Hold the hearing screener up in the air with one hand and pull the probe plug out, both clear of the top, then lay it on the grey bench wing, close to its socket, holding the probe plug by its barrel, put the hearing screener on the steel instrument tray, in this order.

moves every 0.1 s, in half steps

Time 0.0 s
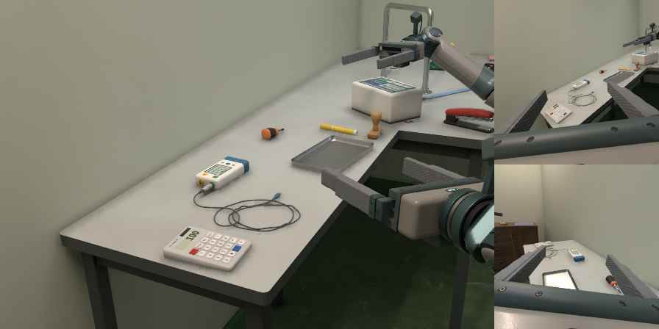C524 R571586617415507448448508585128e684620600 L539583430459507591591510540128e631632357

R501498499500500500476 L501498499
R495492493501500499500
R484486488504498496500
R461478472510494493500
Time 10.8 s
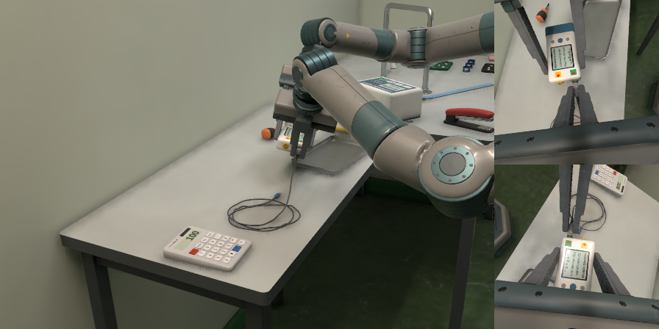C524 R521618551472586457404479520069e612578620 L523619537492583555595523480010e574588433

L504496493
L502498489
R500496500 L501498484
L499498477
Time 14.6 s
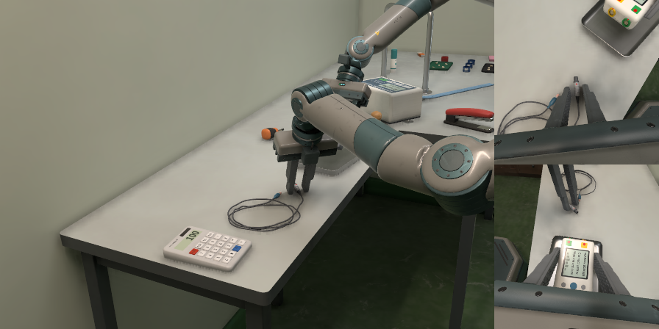C524 R543630577461576449421500561069e639533632 L522641537491591541597500522026e578591440

R503502500 L503490494
R501512499 L505478488
R501524499 L508456480
R503532497 L513436471500500500534
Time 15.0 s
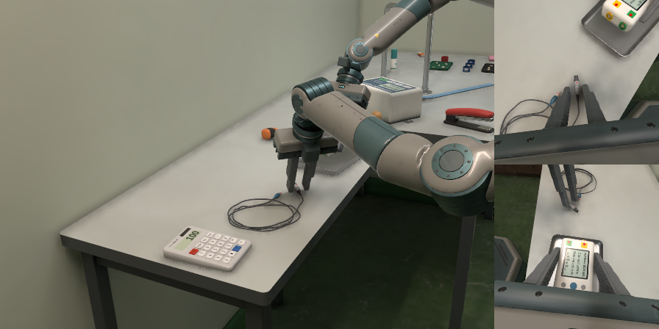C524 R543632577461576448421500561069e639535632 L522638536491591541597500522026e577591438

R504532498 L522420461
R504528498 L532408456
R504518498 L539404452e484488455
R503510500 L542406451e486488462
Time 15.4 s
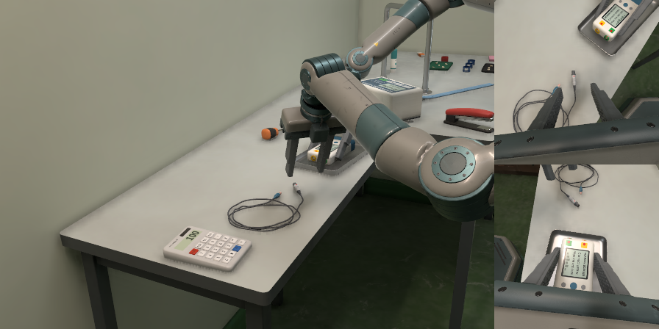C524 R543638577461576448421500561069e638540633 L526624529490590541597500523060e574588430

L535424459
L526444469
R503496497500498500500 L516468482
hold
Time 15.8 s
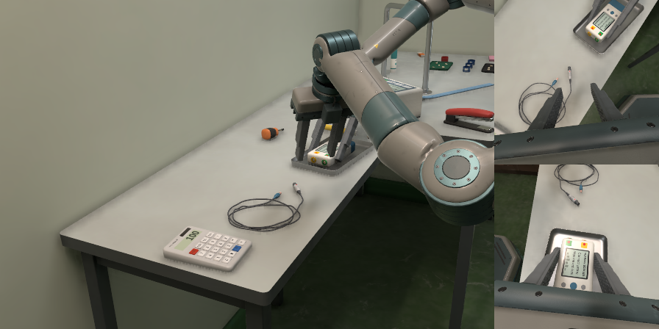C524 R543639577461576449421500561069e638540633 L531615524490590541597500523060e572587426

R501496499
hold
hold
hold
R504496498500500500515
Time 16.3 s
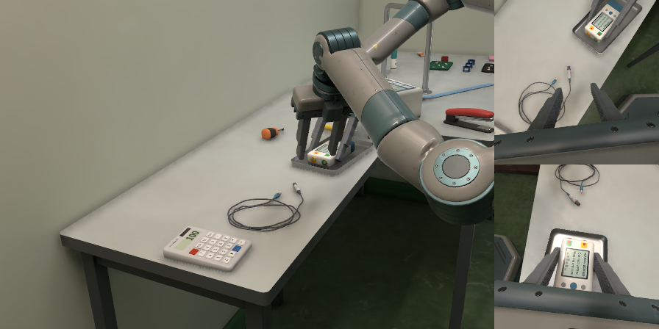C524 R543639577461576448420500560069e638541633 L531614523491591541597500522060e572587425

hold
hold
hold
R504494501
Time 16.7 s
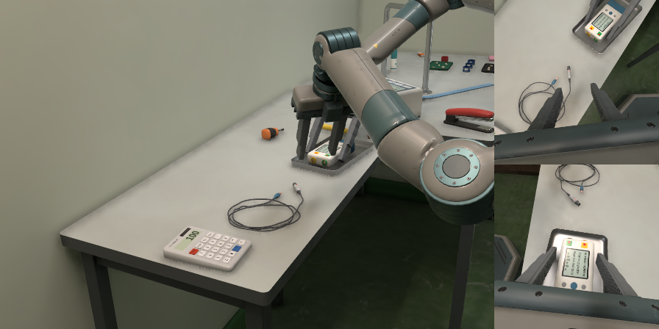C524 R543638577461576448420500560084e638541633 L531614523491591541597500522060e572587426

R507486507503500500500
R515470514506500497500
R525452523508500494500
R538434527512500490526
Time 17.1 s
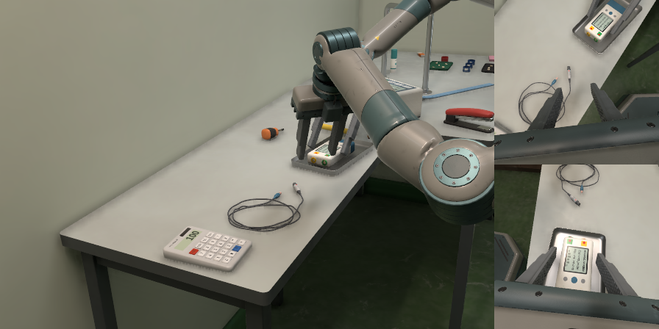C524 R545633580463578450420500560084e639535632 L531614523491591541597500522060e572587426

R551420525516500488500
R559410516519500485500
R565406509521500484500
R560416503519500485500
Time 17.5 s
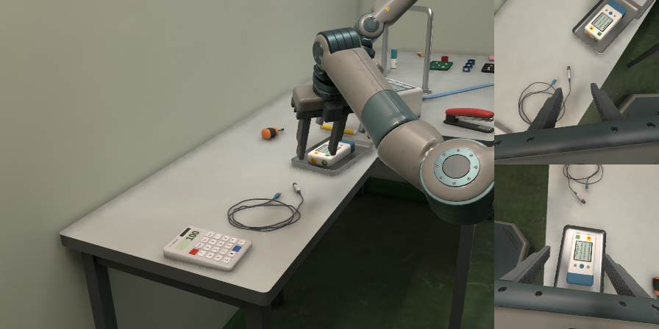C524 R553621583468585458420500560110e642513628 L531614523491591541597500522060e572587426

R548434501516500488500
R533456500511500491500
hold
hold
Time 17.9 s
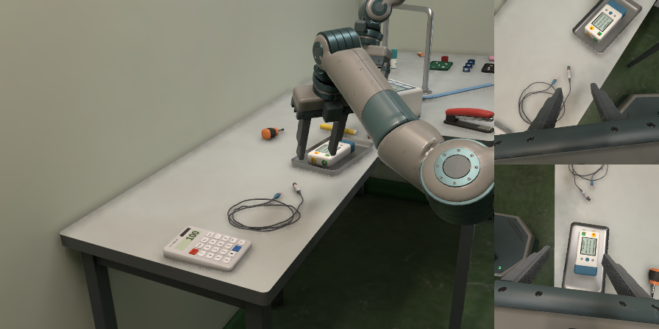C524 R559612583473590465421500561110e644500623 L531614523491591541597500522060e572587426

hold
hold
hold
hold
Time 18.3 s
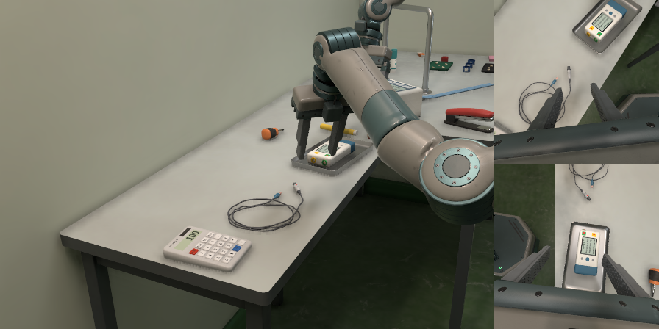C524 R560612583474590465420500561110e644499623 L531614523491591541597500522060e572587426

hold
hold
hold
hold
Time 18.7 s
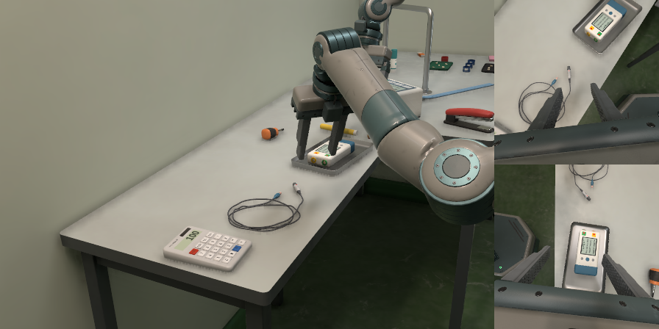C524 R560612583474590465420500561110e644499623 L531614523491591541597500522060e572587426

done
